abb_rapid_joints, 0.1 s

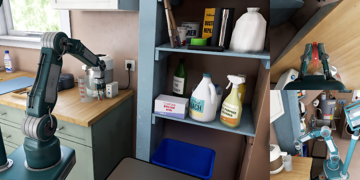R joints 16 16 107 -5 59 -47, 453 -142 983, -5 -7 -100, -55 83 -3, 12. Base. Camera -725 -519 1459, 94 13 -33, 15 -99 2
MoveAbsJ [16.1,16.4,106.6,-5.5,58.8,-46.6], vmax, fine, tool0;
g_MoveTo 12.0;
Set_base [0.0,0.0,0.0];

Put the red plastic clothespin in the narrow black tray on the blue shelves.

MoveAbsJ [19.2,12.7,105.9,-10.2,61.2,-50.5], vmax, fine, tool0;
g_MoveTo 0.0;
Set_base [-0.1,-0.1,0.0];
